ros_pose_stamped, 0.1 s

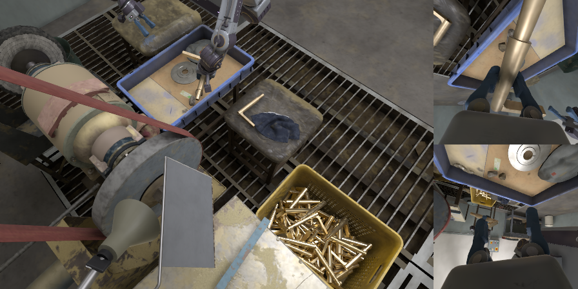R 344 -95 788, -21 62 -75, -77 -58 -27, 66. L 329 221 726, -4 -39 -92, 55 -78 30, 19. Base. Camera 773 808 1545, -29 -36 -89, -72 70 -5
right_pose: {position: {x: 0.3435, y: -0.0950, z: 0.7879}, orientation: {x: -0.857, y: 0.378, z: 0.235, w: 0.261}}
right_gripper: {position: 0.0660}
left_pose: {position: {x: 0.3295, y: 0.2213, z: 0.7257}, orientation: {x: 0.940, y: 0.278, z: -0.076, w: 0.184}}
left_gripper: {position: 0.0187}
base: {forward: 0.0000, left: 0.0000, turn_left: 0.000}

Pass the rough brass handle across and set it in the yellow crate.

right_pose: {position: {x: 0.3438, y: -0.0937, z: 0.7880}, orientation: {x: -0.857, y: 0.378, z: 0.235, w: 0.261}}
left_pose: {position: {x: 0.3299, y: 0.2230, z: 0.7277}, orientation: {x: 0.939, y: 0.278, z: -0.077, w: 0.186}}
left_gripper: {position: 0.0004}
base: {forward: 0.0000, left: 0.0107, turn_left: 0.000}
